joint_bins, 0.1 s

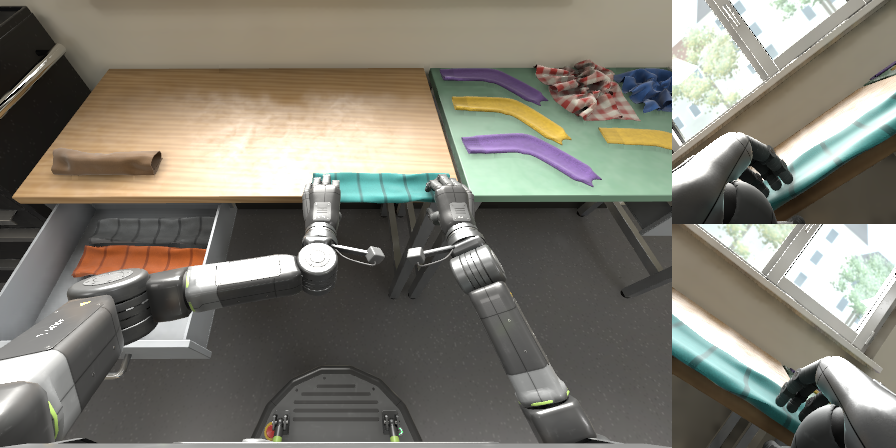R joints 1 20 -13 109 -19 -26 41, 531 -220 777, 68 5 -73, 73 0 68, 36, tips 15 22 124, 21 72 125, 4 74 125, -13 70 122, -28 72 109. L joints 47 21 -84 99 -37 -75 94, 530 7 779, 68 -5 -74, -74 0 -68, 34, tips 15 -23 124, 21 -71 126, 4 -72 125, -13 -71 122, -27 -72 109. Torso joints 247. Base. Head 0 52. Camera 105 -1 1323, 55 0 -83, 0 -100 0

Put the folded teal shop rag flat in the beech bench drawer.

128 128 128 128 128 128 128 78 128 128 128 128 128 128 128 128 128 128 128 128 128 128 128 128 128 128 128 128 128 128 69 128 128 128 128 128 128 128 130 128 128 128 128 128 128 128 128 128 128 128 128 128
